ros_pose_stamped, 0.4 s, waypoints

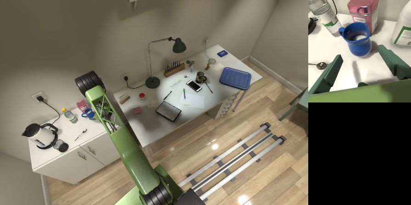R 962 17 131, 71 39 -59, 48 -88 0, 93. Base. Camera -41 6 1415, 47 -32 -83, -64 -77 -7
pose: {position: {x: 0.9617, y: 0.0166, z: 0.1314}, orientation: {x: -0.863, y: -0.218, z: -0.441, w: 0.112}}
gripper: {position: 0.0930}
base: {forward: 0.0000, left: 0.0000, turn_left: 0.000}

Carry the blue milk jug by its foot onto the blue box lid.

pose: {position: {x: 1.0034, y: 0.0374, z: 0.0837}, orientation: {x: -0.862, y: -0.219, z: -0.444, w: 0.110}}
gripper: {position: 0.0840}
base: {forward: 0.0000, left: -0.0001, turn_left: 0.000}
